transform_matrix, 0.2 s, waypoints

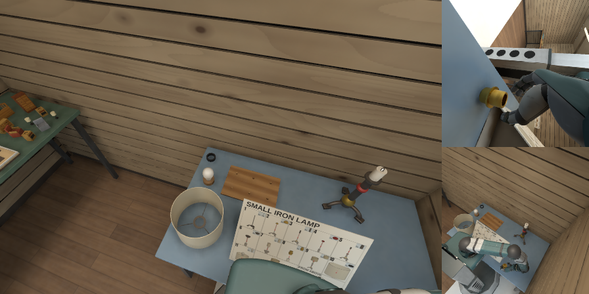R 190 -264 822, 30 66 -69, -91 41 0, 51, tips 15 14 125, 23 80 126, 7 80 125. Base. Camera 13 197 1693, 60 20 -78, 32 -95 0
matrix: -0.287 -0.911 0.297 0.190 -0.630 0.412 0.658 -0.264 -0.722 0.002 -0.692 0.822; gripper: 0.051; thumb: 0.015 0.014 0.125; index: 0.023 0.080 0.126; middle: 0.007 0.080 0.125
base: 0.000 0.000 0.000

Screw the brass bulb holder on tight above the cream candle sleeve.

matrix: -0.280 -0.912 0.301 0.189 -0.634 0.411 0.655 -0.263 -0.721 -0.008 -0.693 0.806; thumb: 0.015 0.013 0.125; middle: 0.006 0.080 0.125
base: 0.000 0.000 -0.001
